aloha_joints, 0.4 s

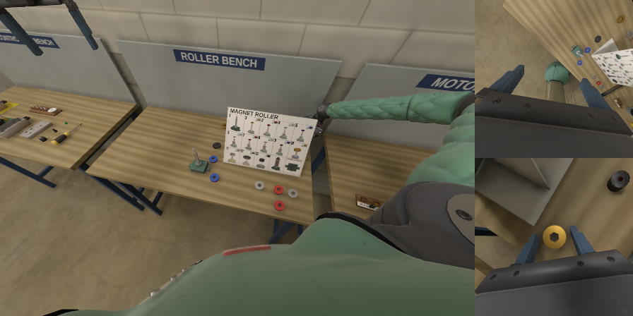R joints 81 74 -115 86 -54 61 -109, 646 -591 27, -11 52 -85, 98 20 0, 62. L joints 121 51 -98 110 -67 98 -121, 686 234 590, 0 0 -100, 0 -100 0, 110. Torso joints 843. Base. Head -18 53. Camera 134 -26 734, 57 -18 -80, -31 -95 0
[2.109, 0.891, -1.719, 1.913, -1.167, 1.713, -2.116, 1.00, 1.417, 1.291, -2.011, 1.505, -0.936, 1.063, -1.895, 0.56, 0.843, 0.000, 0.000, 0.000, -0.311, 0.919]

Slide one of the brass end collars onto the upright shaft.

[2.109, 0.893, -1.718, 1.914, -1.167, 1.713, -2.116, 1.00, 1.399, 1.283, -2.009, 1.495, -0.932, 1.051, -1.905, 0.56, 0.843, 0.000, 0.000, 0.000, -0.311, 0.919]
